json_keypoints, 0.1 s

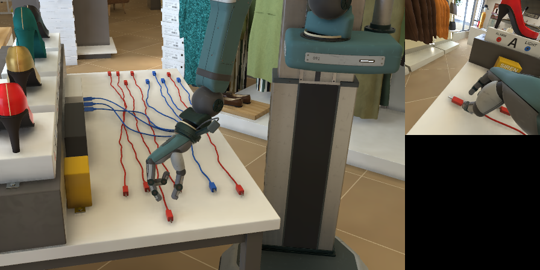R 533 -366 45, 41 14 -90, 33 -95 0, 10, tips 15 29 124, 15 65 125, 6 44 74. Base. Camera 1488 -175 628, -91 -11 -41, -12 99 2
{"arm": {"points": [482.9, -382.9, 152.8, 527.6, -351.8, 44.8, 537.5, -380.5, 44.9], "thumb": [15.1, 29.0, 123.9], "index": [15.5, 65.1, 125.3], "middle": [6.3, 43.7, 73.8]}, "base": [0.0, 0.0, 0.000]}

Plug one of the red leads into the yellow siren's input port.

{"arm": {"points": [485.6, -381.7, 148.7, 530.2, -350.4, 40.7, 540.2, -379.0, 40.8], "thumb": [15.5, 29.3, 123.9], "index": [15.4, 64.9, 125.2]}}
